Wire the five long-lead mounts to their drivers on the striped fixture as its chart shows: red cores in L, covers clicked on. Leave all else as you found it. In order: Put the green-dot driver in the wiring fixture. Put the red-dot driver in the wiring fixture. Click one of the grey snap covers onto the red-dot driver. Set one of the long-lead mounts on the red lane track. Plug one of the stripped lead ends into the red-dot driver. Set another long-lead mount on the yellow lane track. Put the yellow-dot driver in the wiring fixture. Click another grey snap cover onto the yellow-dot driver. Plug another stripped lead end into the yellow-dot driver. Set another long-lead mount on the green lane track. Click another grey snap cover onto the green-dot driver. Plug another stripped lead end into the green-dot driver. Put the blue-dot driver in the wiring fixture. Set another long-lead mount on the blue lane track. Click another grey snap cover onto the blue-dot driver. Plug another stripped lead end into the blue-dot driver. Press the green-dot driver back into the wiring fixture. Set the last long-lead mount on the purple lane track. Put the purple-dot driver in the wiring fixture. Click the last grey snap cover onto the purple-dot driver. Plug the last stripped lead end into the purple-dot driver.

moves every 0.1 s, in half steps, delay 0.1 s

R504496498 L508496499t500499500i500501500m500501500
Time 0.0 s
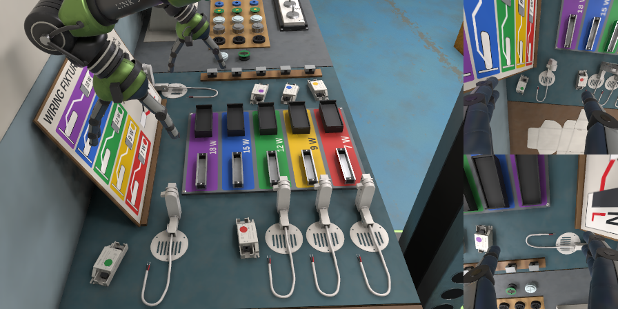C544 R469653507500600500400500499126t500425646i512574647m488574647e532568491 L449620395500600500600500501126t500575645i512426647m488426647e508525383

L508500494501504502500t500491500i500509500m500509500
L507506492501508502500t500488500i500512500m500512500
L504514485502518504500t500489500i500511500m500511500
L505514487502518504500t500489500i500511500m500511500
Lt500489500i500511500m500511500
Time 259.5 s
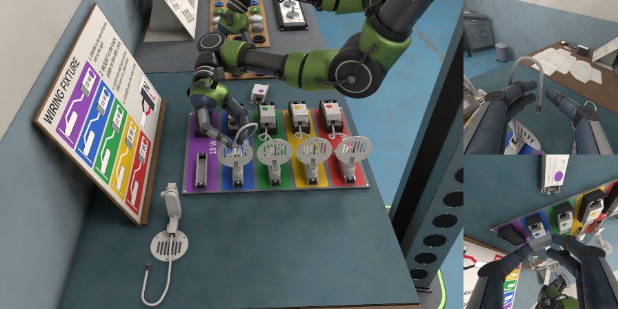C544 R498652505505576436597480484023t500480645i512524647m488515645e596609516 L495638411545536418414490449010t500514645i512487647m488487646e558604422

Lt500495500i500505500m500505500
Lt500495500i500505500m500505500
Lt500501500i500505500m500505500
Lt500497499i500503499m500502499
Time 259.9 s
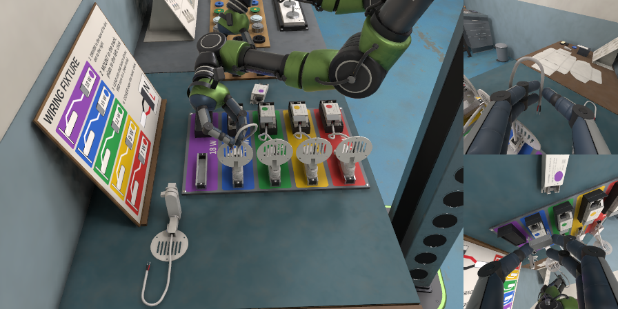C544 R498652505505576436597480484023t500480645i512524647m488515645e596609516 L495638411545536418414490449002t500510646i512491647m488491647e558604422

Lt500493497i500506497m500505498
Lt500488496i500508497m500507497
Li500508497
Lt500489496
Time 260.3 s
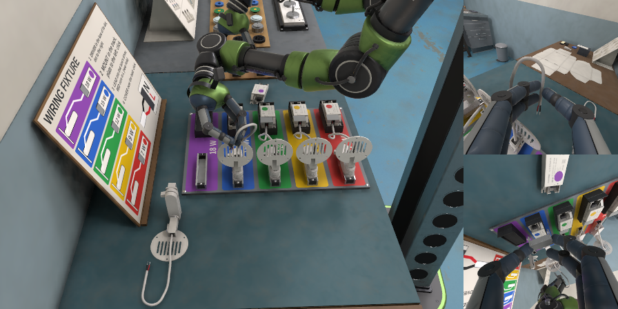C544 R498652505505576436597480484023t500480645i512524647m488515645e596609516 L495638411545536418414490449001t500510646i512492647m488492647e558604422

hold
Lm500508497
Rt500506498i500488497
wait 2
L502498499t500484492i500513494m500513494
Lt500477487i500519490m500519491
L502496499t500476486i500520490m500520490
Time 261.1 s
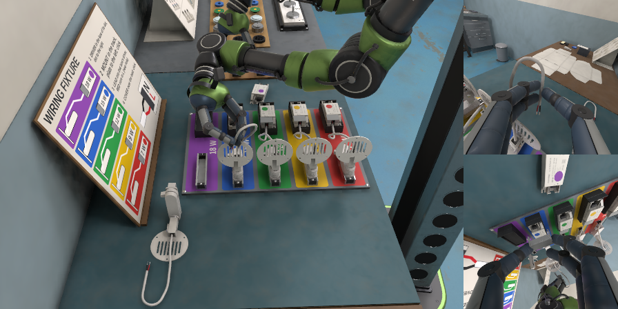C544 R498652505505576436597480484023t500480645i512524647m488515645e596609516 L495638411545536418414490449000t500509646i512492647m488492647e558604422

L503494497i500520490
L503494497
L503494497
hold
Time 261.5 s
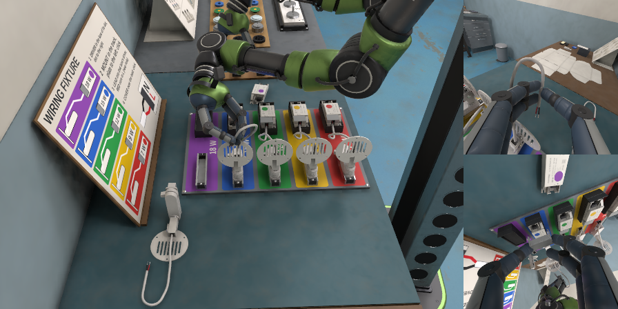C544 R498652505505576436597480484023t500480645i512524647m488515645e596609516 L495638410545536418414490449000t500508645i512492647m488492647e559604422

hold
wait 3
L502500499t500480489i500518491m500517492
L501502502t500491495i500508496m500507496
Lt500504500i500497499m500497499
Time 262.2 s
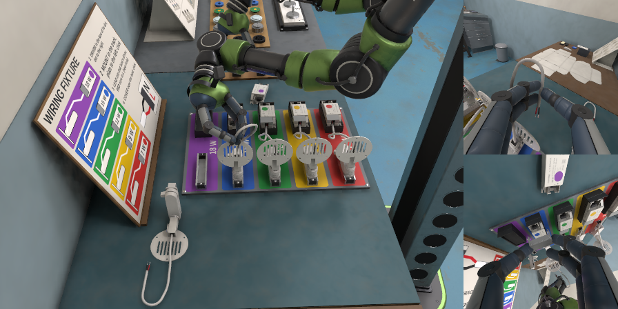C544 R498652505505576436597480484023t500480645i512524647m488515645e596609516 L495637410545536418414490449000t500508645i512492647m488492647e559604422

Lt500508501i500493500m500493500
Lt500509501i500493500m500492500
L502502499i500494500
L500502500t500503500i500498500m500498500
